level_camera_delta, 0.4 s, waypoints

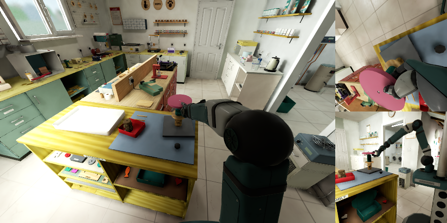R 99 437 674, -22 -3 98, 12 99 6, 7, tips 15 36 124, 21 58 125, 3 58 126. Base. Head 0 36. Camera 1537, 0 59 81, 100 0 0

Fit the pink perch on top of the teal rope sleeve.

R500503500507499499493t504538480i499474487m501486492 B500500500
